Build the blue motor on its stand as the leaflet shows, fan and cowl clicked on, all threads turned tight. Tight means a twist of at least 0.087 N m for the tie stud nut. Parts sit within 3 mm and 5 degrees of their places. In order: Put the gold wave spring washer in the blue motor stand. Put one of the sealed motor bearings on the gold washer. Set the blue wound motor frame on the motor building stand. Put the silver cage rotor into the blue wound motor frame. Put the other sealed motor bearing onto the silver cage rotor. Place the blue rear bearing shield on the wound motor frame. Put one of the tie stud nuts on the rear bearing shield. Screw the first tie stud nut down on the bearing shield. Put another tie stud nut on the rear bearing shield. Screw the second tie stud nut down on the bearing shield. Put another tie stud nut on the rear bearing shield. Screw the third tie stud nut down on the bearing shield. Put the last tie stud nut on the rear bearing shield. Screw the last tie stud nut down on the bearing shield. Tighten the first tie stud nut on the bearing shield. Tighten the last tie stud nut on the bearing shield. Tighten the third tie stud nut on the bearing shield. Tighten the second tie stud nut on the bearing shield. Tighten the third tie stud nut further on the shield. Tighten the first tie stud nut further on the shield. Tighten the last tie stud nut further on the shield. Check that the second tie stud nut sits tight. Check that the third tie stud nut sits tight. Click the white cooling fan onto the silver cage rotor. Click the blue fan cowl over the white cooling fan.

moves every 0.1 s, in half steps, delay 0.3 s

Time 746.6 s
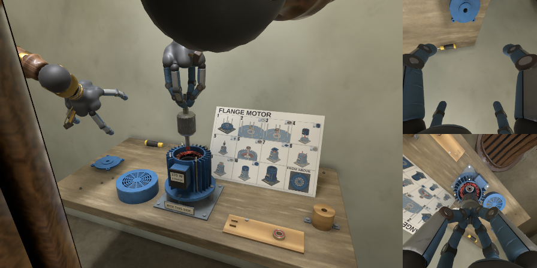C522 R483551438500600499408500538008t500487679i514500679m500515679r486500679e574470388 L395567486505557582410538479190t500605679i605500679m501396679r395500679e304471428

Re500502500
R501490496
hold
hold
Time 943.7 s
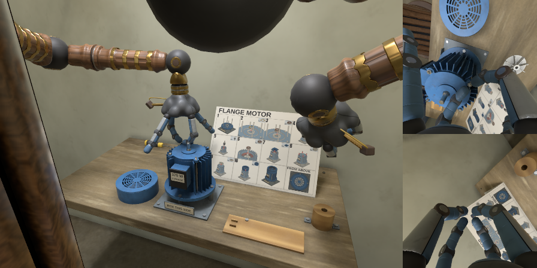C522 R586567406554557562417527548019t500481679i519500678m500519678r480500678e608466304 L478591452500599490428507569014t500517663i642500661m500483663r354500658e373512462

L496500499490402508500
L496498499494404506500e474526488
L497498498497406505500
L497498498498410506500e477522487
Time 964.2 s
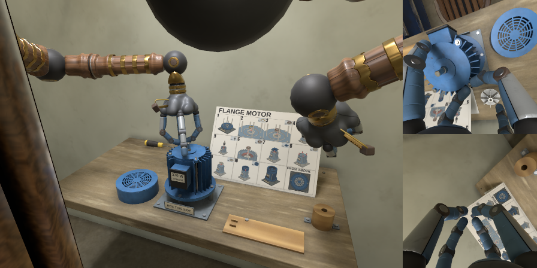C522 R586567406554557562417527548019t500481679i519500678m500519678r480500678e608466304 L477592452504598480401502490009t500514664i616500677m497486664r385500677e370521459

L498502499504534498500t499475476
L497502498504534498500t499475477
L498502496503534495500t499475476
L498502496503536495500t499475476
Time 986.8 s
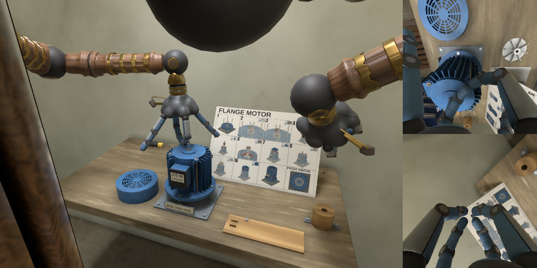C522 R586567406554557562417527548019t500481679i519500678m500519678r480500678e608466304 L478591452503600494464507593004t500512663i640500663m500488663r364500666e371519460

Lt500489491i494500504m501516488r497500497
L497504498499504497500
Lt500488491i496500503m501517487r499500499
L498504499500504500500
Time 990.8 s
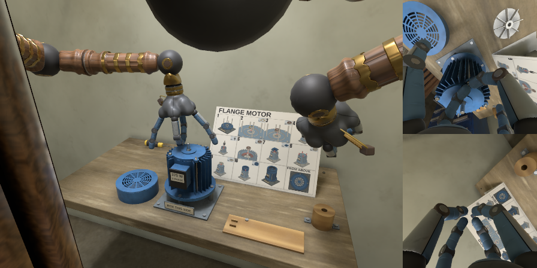C522 R586567406554557562417527548019t500481679i519500678m500519678r480500678e608466304 L478591452510599493513506599003t500511663i617500677m500488663r383500677e366517460

L497506501499516497500
hold
hold
L497504501501502498500
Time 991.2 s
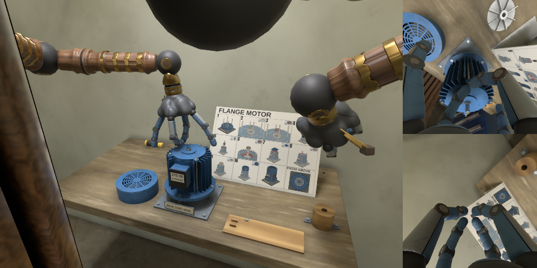C522 R586567406554557562417527548019t500481679i519500678m500519678r480500678e608466304 L478591452512599491531505595004t500511663i616500677m500488663r384500677e365516460

L497500501500500500500
hold
hold
hold
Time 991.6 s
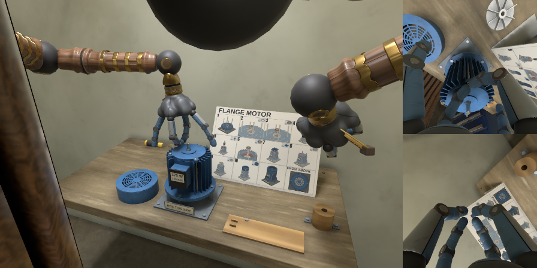C522 R586567406554557562417527548019t500481679i519500678m500519678r480500678e608466304 L478591452511599491532505595003t500511663i616500677m500488663r384500677e365515460

L497498498
L497498498500500500500
hold
hold
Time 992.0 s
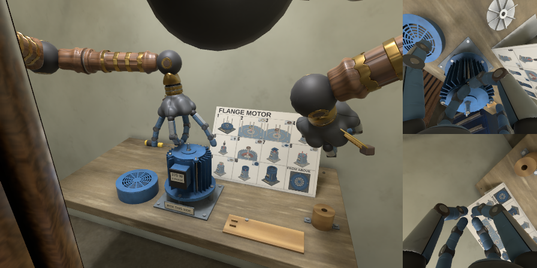C522 R586567406554557562417527548019t500481679i519500678m500519678r480500678e608466304 L478591452511599491532506595003t500511663i616500677m500488663r384500677e366515460

hold
Lt500486488m500521483
Lt500499499m500502499
Lt500501500m500499500
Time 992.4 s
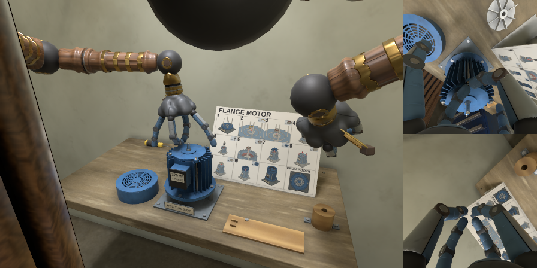C522 R586567406554557562417527548019t500481679i519500678m500519678r480500678e608466304 L478591452511599490531506595003t500511663i616500677m500489663r384500677e366515460

Lt500502500m500498500
Lt500503500m500497500
Lt500503500m500496500
Lt500507500i511500494m500492500r489500494
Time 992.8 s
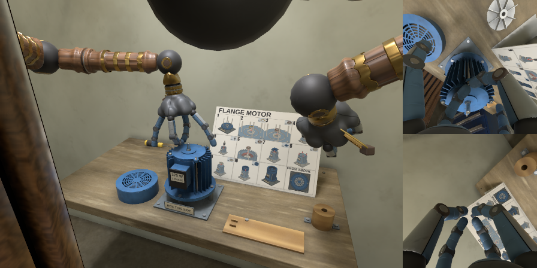C522 R586567406554557562417527548019t500481679i519500678m500519678r480500678e608466304 L478591452511599490531506595004t500512663i616500677m500489663r384500677e366515460

Lt500507500i517500491m500492500r483500491
Li517500490r483500490
Li515500490r485500490
Li513500491r487500491
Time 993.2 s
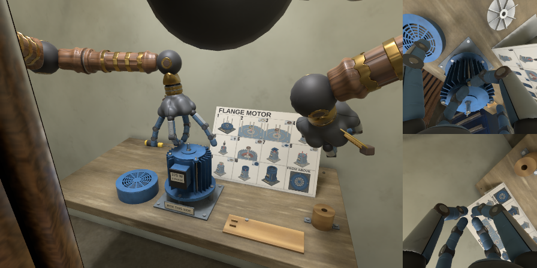C522 R586567406554557562417527548019t500481679i519500678m500519678r480500678e608466304 L477591452511599490532506595016t500518663i621500674m500483663r379500674e366515460

Li510500493r489500492
Li507500495r493500495
hold
hold
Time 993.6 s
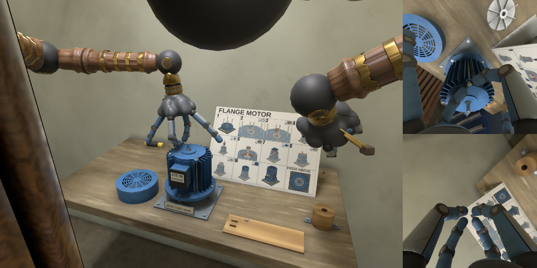C522 R586567406554557562417527548019t500481679i519500678m500519678r480500678e608466304 L477591452511599490532506595024t500521663i641500662m500478663r359500662e366515460

L497500501501498498500t500499500i502500498m500501500r499500499
Lt500495497i501500499m500507496r501500501
L498500499500498500500t500498500i502500498m500502500r499500499
L498500499500498500500t500496498i502500498m500506497r501500501
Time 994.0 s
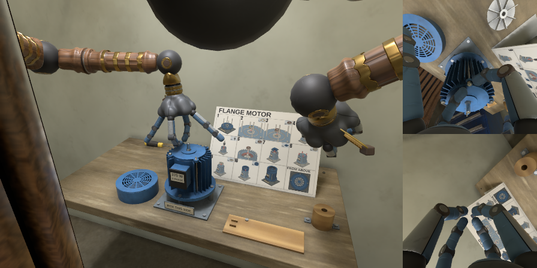C522 R586567406554557562417527548019t500481679i519500678m500519678r480500678e608466304 L478591452511599491531506595024t500521663i644500660m500478663r355500658e366515460

Lt500491494i499500501m500513491r503500503
Lt500499499i503500497m500502499r500500499
Lt500502503m500497504
Lt500500505m500493506r497500497
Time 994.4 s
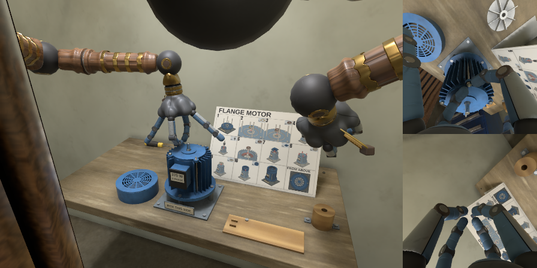C522 R586567406554557562417527548019t500481679i519500678m500519678r480500678e608466304 L478592452511599491530505595014t500517661i643500661m500484661r355500658e365515460

Lt500498502
Lt500495500m500498501
Lt500495500
Lt500495500
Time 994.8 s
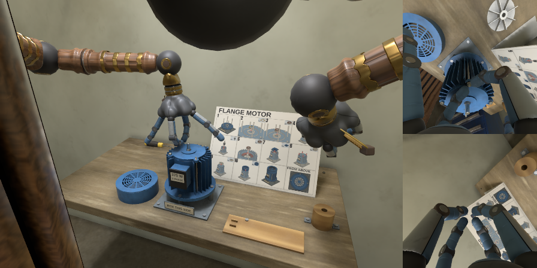C522 R586567406554557562417527548019t500481679i519500678m500519678r480500678e608466304 L478592452511599491530505595012t500515663i642500661m500483662r354500657e365515460

Lt500499499m500502498r501500501
Lt500498498i502500498m500505497r503500503
Lt500498497i501500499m500506497r505500504
Li501500499r505500504
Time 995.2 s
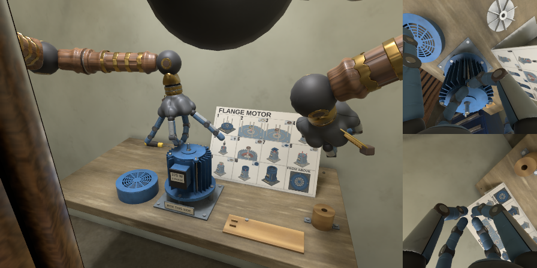C522 R586567406554557562417527548019t500481679i519500678m500519678r480500678e608466304 L478591452511599491530505595008t500510663i642500661m500482663r354500657e365515460

Lt500497498r504500503
L498500496500502500500i501500499m500504498r503500502
L498500496500504500500t500496497r503500503
L498500496501504498500t500495497m500505497r503500503
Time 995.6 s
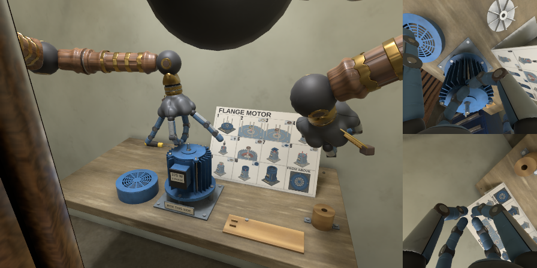C522 R586567406554557562417527548019t500481679i519500678m500519678r480500678e608466304 L478591452511599491530505595005t500511662i640500663m500486661r359500661e365515460

Lt500494496i502500498m501506496r503500502
L498500496498504499500i502500498m501507495r503500502
L498500496498504499500t500494495i502500498m501508494
L498500496500504500500t500493495r501500501
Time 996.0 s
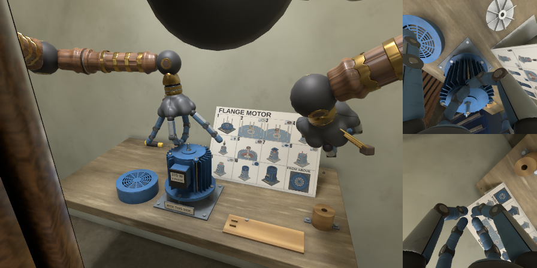C522 R586567406554557562417527548019t500481679i519500678m500519678r480500678e608466304 L478591452512599491532505595005t500511662i638500664m499486661r362500664e365515460

L498502496500504500500i503500497m501509493r502500501
L498502496501504498500t500492494m502510492
L498502496501504498500i504500497m502511492r502500501
L498502496498504499500
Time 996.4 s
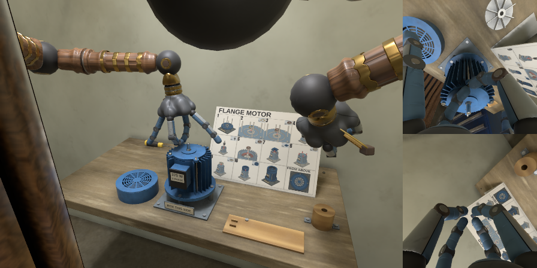C522 R586567406554557562417527548019t500481679i519500678m500519678r480500678e608466304 L477591452511599491534505594005t500510662i635500667m499486661r364500666e365515460

L498502496498504499500t500491493i504500497m503512491r501500501
L498502496500504500500m503513490r502500502
L498502496500504500500
L498502496500504500500t500490492m503515489r502500501
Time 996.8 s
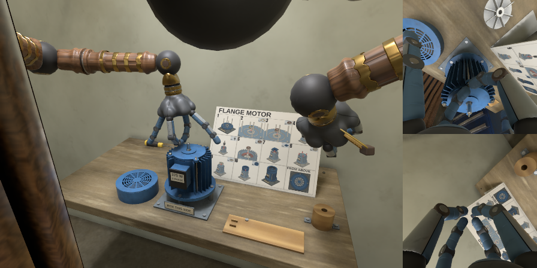C522 R586567406554557562417527548019t500481679i519500678m500519678r480500678e608466304 L477591452512599490537505593005t500510662i637500666m498486661r366500667e365515460

L498502496500504500500
L498502496500504500500t500489491i500500499m504516487r502500501
L498502496499504497500
L498502496499504497500t500488491i500500499m504517486r502500501
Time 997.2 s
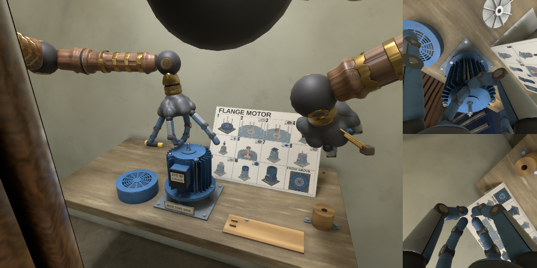C522 R586567406554557562417527548019t500481679i519500678m500519678r480500678e608466304 L477591452512599490540505592005t500510662i637500665m498486661r369500669e365515460

L498502496500504500500
L498502496500504500500t500487490i504500497m504519485r502500501
L498502496500504500500t499487489i504500497m504519483r501500501
L498502496500504500500
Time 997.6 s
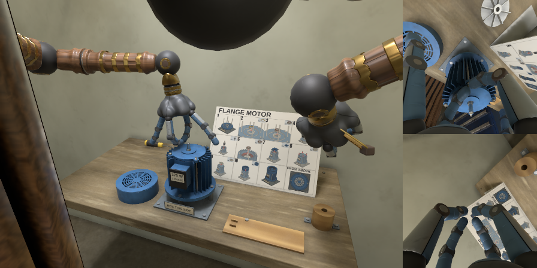C522 R586567406554557562417527548019t500481679i519500678m500519678r480500678e608466304 L478591452513599490542504591005t500510662i632500669m498486661r371500670e364515460

L498502496500504500500t499486488m504521482r502500501
L498502496498504499500
L498502496498504499500t499485488i503500498m504522481r502500501
L498502496501504498500t499485487m504523480r502500501
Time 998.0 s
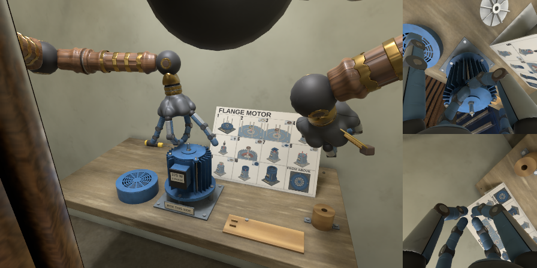C522 R586567406554557562417527548019t500481679i519500678m500519678r480500678e608466304 L478591452512599489544504589005t500510662i632500669m498486661r372500671e365515460

hold
L498502496500504500500t499484486i501500499m505524478r502500501
hold
L498502496500504500500t499483486i499500500m505525477r502500501
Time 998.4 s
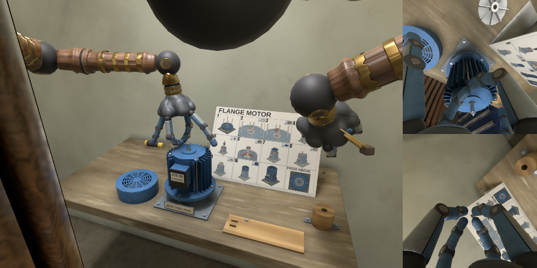C522 R586567406554557562417527548019t500481679i519500678m500519678r480500678e608466304 L478591452513599489547504588005t500510662i634500668m498486661r375500672e364515460

L498502496498504499500t499483485i497500502m505526476r502500502
L498502496498504499500t499482485i495500503m505526475r502500502
L498502496500504500500t499482484i493500504m506527474r502500501
L498502496500504500500
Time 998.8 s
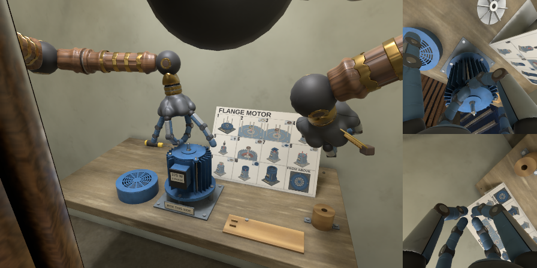C522 R586567406554557562417527548019t500481679i519500678m500519678r480500678e608466304 L478591452512599489549504587005t500510662i633500668m498486661r376500673e365515460

L498502496500504500500t499482484i495500503m506528473r502500501
Lt499481483i494500503m506529472
Lt499481483m506529471r502500501
Lt499480482i496500502m506530470r502500501
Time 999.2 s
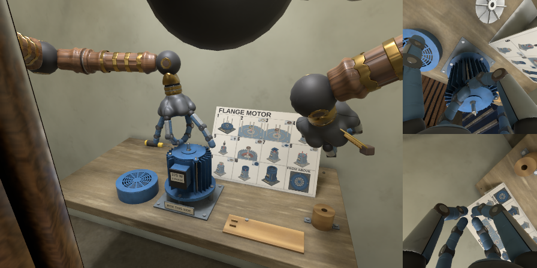C522 R586567406554557562417527548019t500481679i519500678m500519678r480500678e608466304 L478591452512599488552504586004t500510662i626500672m498486661r379500674e365515460

Lt499480482i497500502r502500501
Lt499480481i497500501m506531468r502500501
Lt498479481i497500501r502500501
Lt498479480m506532467r502500501
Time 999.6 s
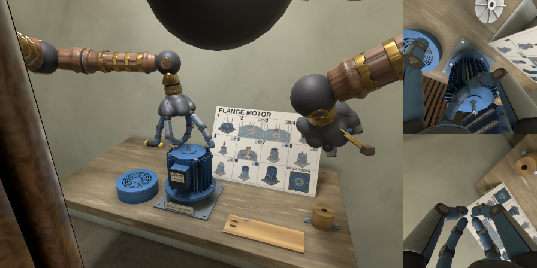C522 R586567406554557562417527548019t500481679i519500678m500519678r480500678e608466304 L478591452512599488552504585004t500510662i621500675m498486661r381500675e365515460

Lt498479480i498500501r502500501
Lt498479480
Lt498479480
Lt498479480r501500500
L498502496498504499500t498479480
L498502496499512497500t498479480m507532466
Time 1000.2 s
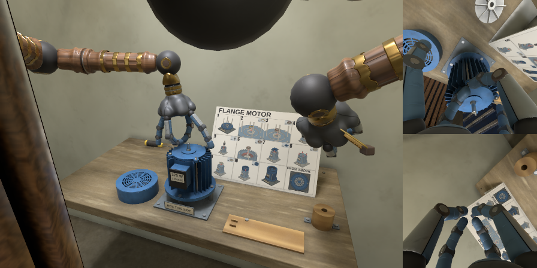C522 R586567406554557562417527548019t500481679i519500678m500519678r480500678e608466304 L478591452512599488552504585004t500510662i616500677m498486661r383500677e365515460

L498502496499518497500t498479480
L498502496499520497500t498479481
L497502498498516499500t498479480
L497502498500508500500t498479481
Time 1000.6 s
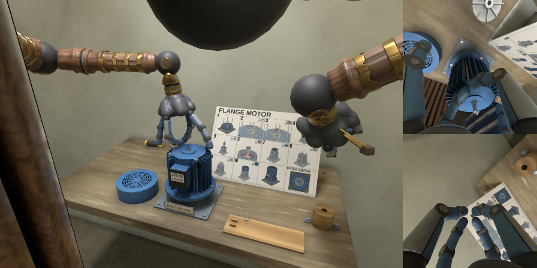C522 R586567406554557562417527548019t500481679i519500678m500519678r480500678e608466304 L478591452513598487557503582004t500510662i616500677m498486661r384500677e364515460

Lt498480481
Lt498480481
Lt498480481
Lt498480481
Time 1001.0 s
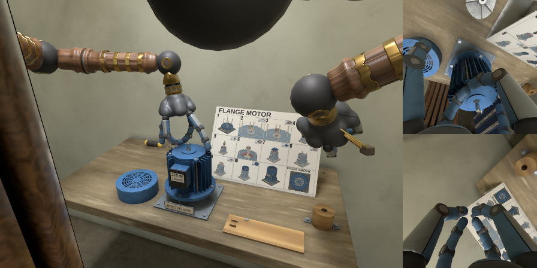C522 R586567406554557562417527548019t500481679i519500678m500519678r480500678e608466304 L478591452512598486565503576004t500509662i616500677m498486661r384500677e365515460

Lt498480481
L497502498500504500500t498480481m507532466e503496502
L497502498498512499500t498480481e503496502
L497502498499518497500t498480481
L497502498499522497500t498480481
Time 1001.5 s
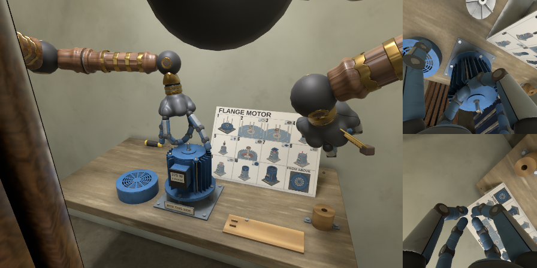C522 R586567406554557562417527548019t500481679i519500678m500519678r480500678e608466304 L478591452512598486565503576004t500509662i616500677m498486661r384500677e365515460

L497502498501518498500t498480481
L497502498500510500500t498480481
Lt498480481
Lt498480481m508532465
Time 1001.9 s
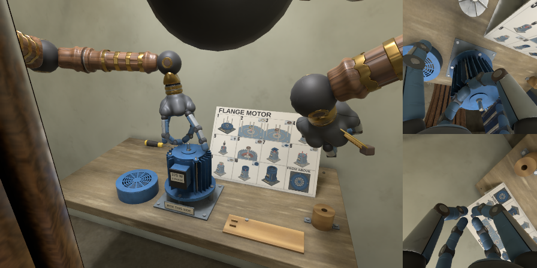C522 R586567406554557562417527548019t500481679i519500678m500519678r480500678e608466304 L478591452512598484574502567004t500509662i616500677m498486661r384500677e365514460

Lt498480481
L496502499500504500500t498480481
L496502499501512498500t497480481
L496502499499518497500t497480481
